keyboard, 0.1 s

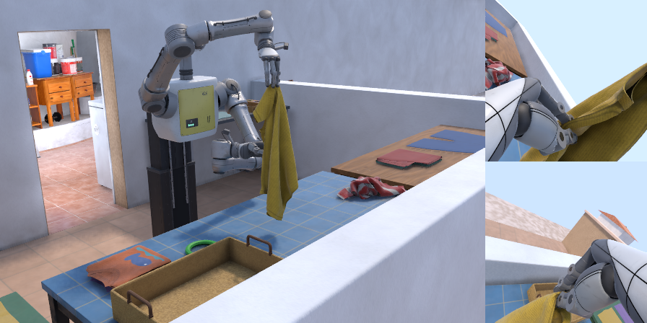R 113 220 1776, 2 96 -27, 8 -27 -96, 0, tips 17 41 135, 26 54 136, 9 55 137, -11 51 132. L 97 500 1817, 55 9 -83, -84 5 -55, 0, tips 17 -44 134, 27 -55 136, 3 -50 134, -11 -50 130. Base. Camera 810, -1 28 96, 100 3 0

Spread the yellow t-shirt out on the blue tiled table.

R> f1 s1 q1 L> d6 r2 w6 i2 e1 l1
